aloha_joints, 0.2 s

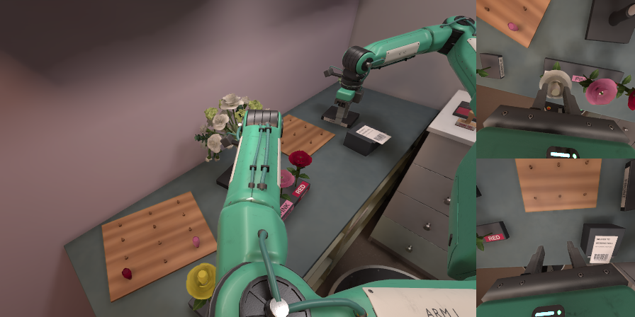R joints 123 61 -117 120 -76 84 -120, 483 -302 196, 1 0 -100, -10 -100 0, 47. L joints 108 41 -103 107 103 -85 58, 556 171 191, 0 0 -100, -10 -99 0, 31. Torso joints 509. Base. Camera 350 553 687, 44 -62 -65, -83 -56 -3
[1.893, 0.707, -1.795, 1.861, 1.797, -1.488, 1.014, 0.28, 2.153, 1.070, -2.047, 2.102, -1.323, 1.470, -2.090, 0.43, 0.509, 0.000, 0.000, 0.000]

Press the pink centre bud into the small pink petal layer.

[1.912, 0.706, -1.778, 1.853, 1.819, -1.514, 1.009, 0.28, 2.153, 1.070, -2.047, 2.103, -1.323, 1.470, -2.090, 0.43, 0.509, 0.000, 0.000, 0.000]
